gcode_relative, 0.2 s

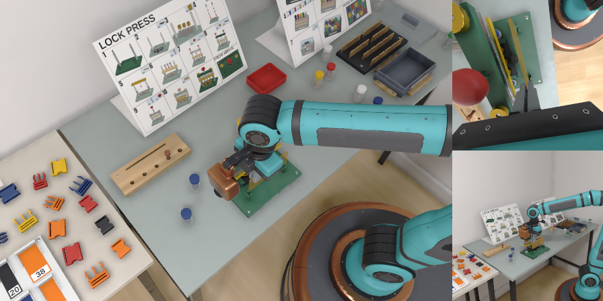R 460 93 117, 0 0 -100, -93 36 0, 3. Camera 304 525 949, 26 -47 -84, -88 -48 0

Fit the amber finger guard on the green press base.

G91 G1 X-0.1 Y1.9 Z-7.1 A0.0 B0.0 C0.0 S0.0
